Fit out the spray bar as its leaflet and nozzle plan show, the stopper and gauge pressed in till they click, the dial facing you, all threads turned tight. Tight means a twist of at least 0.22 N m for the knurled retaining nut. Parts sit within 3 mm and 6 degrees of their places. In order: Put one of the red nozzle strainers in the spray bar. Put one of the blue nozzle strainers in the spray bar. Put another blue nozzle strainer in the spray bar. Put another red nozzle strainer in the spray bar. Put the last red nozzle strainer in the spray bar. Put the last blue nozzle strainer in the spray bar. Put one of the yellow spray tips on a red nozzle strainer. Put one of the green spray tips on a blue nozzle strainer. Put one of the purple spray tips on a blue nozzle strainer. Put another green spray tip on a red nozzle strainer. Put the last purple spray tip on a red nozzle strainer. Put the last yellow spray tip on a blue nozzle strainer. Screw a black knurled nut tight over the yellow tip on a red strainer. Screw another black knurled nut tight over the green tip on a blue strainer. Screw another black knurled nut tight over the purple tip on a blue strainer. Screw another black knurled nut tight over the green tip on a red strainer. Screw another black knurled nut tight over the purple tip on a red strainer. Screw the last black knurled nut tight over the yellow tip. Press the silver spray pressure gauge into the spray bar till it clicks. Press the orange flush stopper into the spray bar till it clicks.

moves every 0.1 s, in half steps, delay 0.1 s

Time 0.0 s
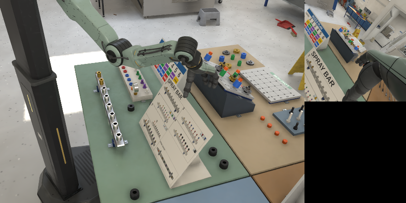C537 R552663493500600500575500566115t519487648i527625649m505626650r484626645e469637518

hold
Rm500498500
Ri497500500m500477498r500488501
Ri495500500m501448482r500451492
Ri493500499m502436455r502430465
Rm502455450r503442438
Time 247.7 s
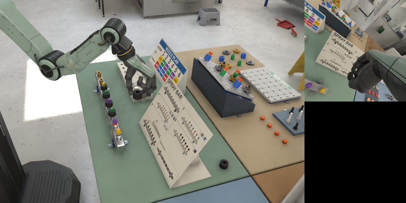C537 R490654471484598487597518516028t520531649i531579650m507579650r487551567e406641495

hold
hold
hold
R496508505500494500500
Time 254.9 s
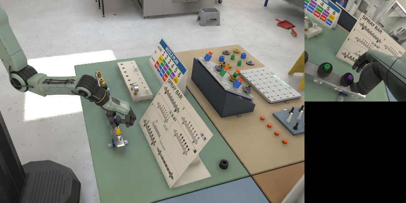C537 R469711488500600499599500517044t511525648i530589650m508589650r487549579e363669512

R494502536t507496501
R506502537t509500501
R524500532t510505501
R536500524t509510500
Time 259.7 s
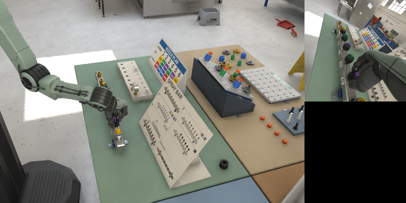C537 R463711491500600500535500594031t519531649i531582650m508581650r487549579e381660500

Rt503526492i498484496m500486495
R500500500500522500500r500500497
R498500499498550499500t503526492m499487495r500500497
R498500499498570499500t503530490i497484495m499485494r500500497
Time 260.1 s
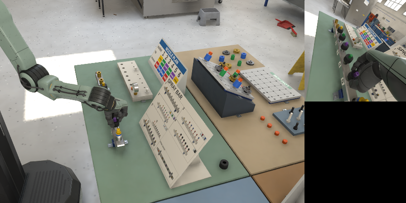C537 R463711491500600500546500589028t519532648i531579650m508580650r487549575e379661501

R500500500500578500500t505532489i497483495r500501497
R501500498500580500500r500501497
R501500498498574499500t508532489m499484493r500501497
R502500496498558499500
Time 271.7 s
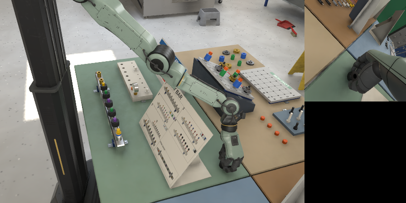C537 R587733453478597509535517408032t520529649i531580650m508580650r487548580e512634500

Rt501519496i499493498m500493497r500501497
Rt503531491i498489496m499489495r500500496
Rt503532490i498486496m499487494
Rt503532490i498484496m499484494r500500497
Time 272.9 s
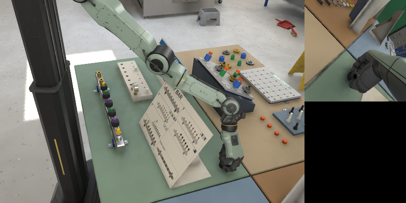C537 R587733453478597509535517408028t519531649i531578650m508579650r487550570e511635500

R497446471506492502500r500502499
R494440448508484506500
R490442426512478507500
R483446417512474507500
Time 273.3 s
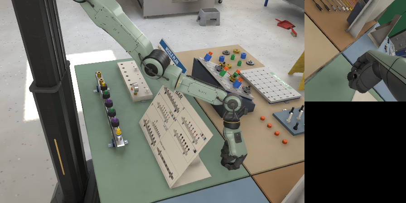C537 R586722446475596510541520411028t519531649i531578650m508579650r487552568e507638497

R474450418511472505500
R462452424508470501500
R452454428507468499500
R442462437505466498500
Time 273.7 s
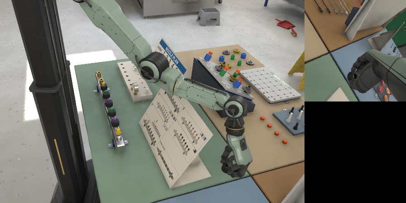C537 R580711428469594512558529424028t519531649i531578650m508579650r487552568e504636486

R438466442503466497500
R430476454503466497500
R428480464500468496500
R426486476498468495500
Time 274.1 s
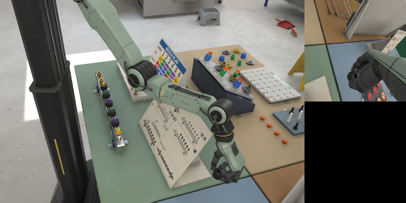C537 R567703415469595507576529442028t519531649i531578650m508579650r487552568e492642480

R425490482499468493500
R424496486497468492500
R423498487497468492500
R428500490499470493500
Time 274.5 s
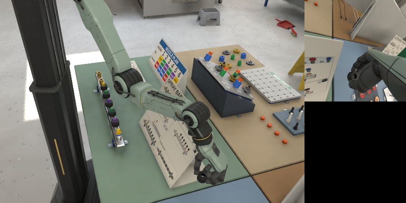C537 R550701410475597497590522463028t519531649i531578650m508579650r487552568e478652481

R436500493499474493500
R452500495500480496500
R470500498499486497500
R485502500
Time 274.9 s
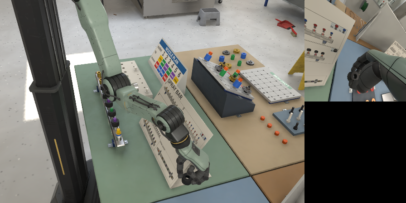C537 R537700408482598490597516481028t519531649i531578650m508579650r487552568e468657482

hold
hold
hold
B498500501
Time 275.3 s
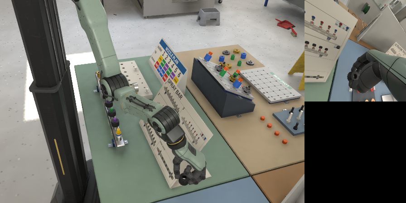C537 R535701408482598490597516484028t519531649i531578650m508579650r487552568e467658483

R500498500 B492500503
B484500505
R496498500501500498500 B476500508
B468500512
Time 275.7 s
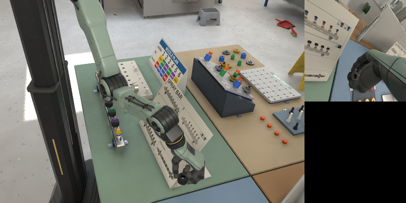C537 R533701409482598490597516485028t519531649i531578650m508579650r487552568e464657483

B460499515
Rt505532489 B454499517
B449499517
B445499518
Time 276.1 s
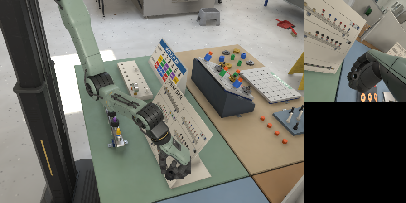C537 R521701414483598489598516489028t519531649i531578650m508579650r487552568e449657485

R498498499 B442499520
R500498500 B439499521
B438499521
B439499521
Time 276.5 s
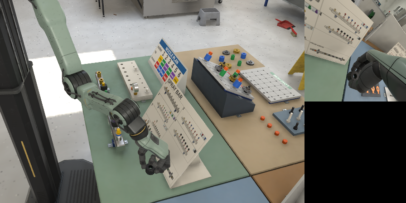C537 R502701419484598488599515495028t520532648i531578650m508579650r487552568e426657486

B441499521
B444499520
B447499518
Rt503531490i497484495 B452499516
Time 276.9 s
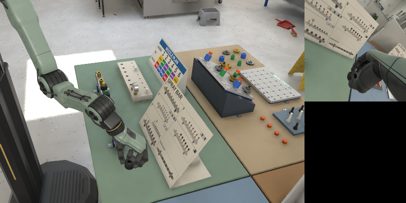C537 R482700424485598487599515501028t520532648i531578650m508579650r487552568e402657486

R500500500 B458499514
B465499512
B472500509
B481500505
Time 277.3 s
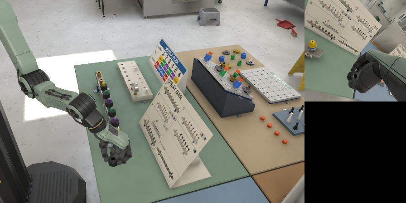C537 R468700427486598486599515506028t520531649i531578650m508579650r487552568e385658485

B489500504
hold
hold
hold
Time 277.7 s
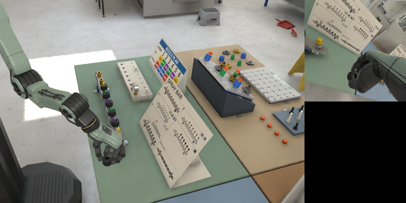C537 R463700428486598486599515507028t520531649i531578650m508579650r487552568e380658485

hold
hold
R499496508500496500500
R500496520500488500500
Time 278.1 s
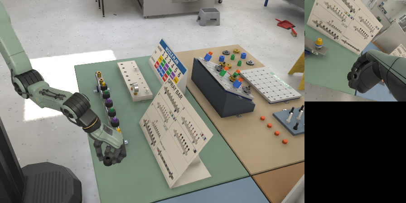C537 R464700428486598486599515507028t520531649i531578650m508579650r487552568e380657485

R503492534498480499500
R505490545497474501500
R504488552499470502500
R503486555500466500500
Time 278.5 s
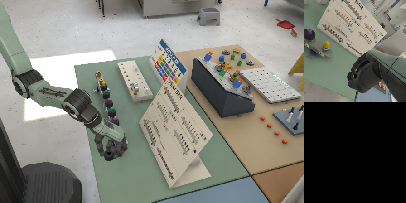C537 R465699434488598483597516520028t520531649i531578650m508579650r487552568e380659487

R505486556500464500500t502531490
R506488559500466500500
R504486558500466500500
R504486558500466500500
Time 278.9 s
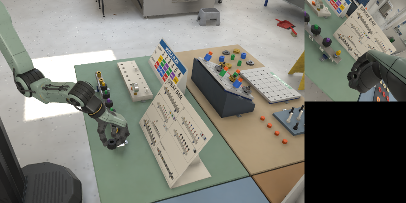C537 R466696447493598479588516545028t519531648i531578650m508579650r487552568e380660490

R505486556500466500500
R505488556500464500500
R505490556498464499500
R505492556500466500500
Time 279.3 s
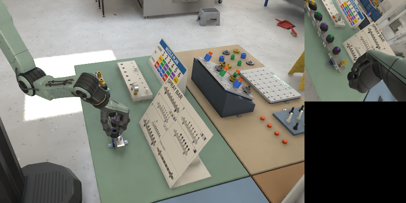C537 R467693459499597477573516566028t519531648i531578650m508579650r487552568e381660493

R504494554500468500500
R503500549500470500500
R502514536500478500500
R502524522500488500500
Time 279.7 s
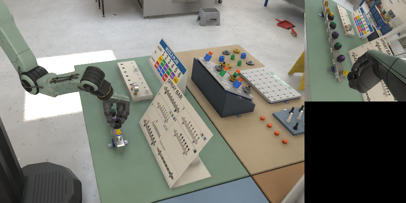C537 R468692471506597477554517582028t519531648i531578650m508579650r487552568e383660496

R501520509500494500500
R499512502
hold
R500502500
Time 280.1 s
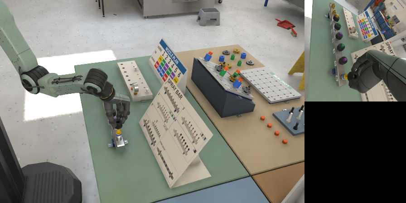C537 R468696474507597477549517586028t519531648i531578650m508579650r487552568e382661498

hold
hold
hold
R501514503
R500528504
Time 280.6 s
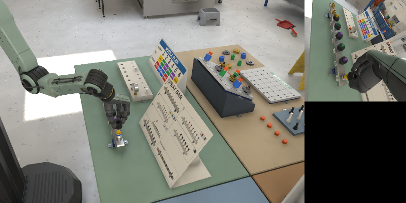C537 R468696474507597477549517586028t519531648i531578650m508579650r487552568e382661498

R498536504498500499500
R499538502
R500530500
R500520500500500500500
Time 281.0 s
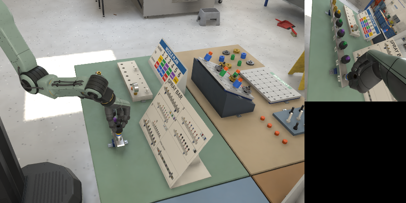C537 R468704475507597476549517585028t519531648i531578650m508579650r487552568e380662499

R500516500
R500514500
R500514500
R500514500
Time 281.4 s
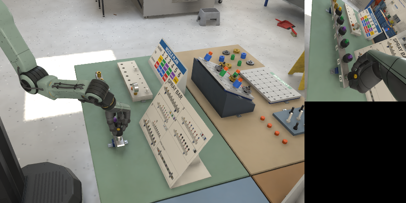C537 R468707474507597476549518585028t519531648i531578650m508579650r487552568e380662500

R500508500
hold
hold
R502502501500520500500t503533489i498483495m500483493
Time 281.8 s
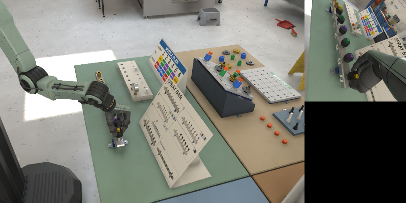C537 R468709475507597476549517585028t519531649i531578650m508579650r487552568e379663500

R502502501500540500500
R504502500497556501500
R504502500497566501500
R504502500500570500500
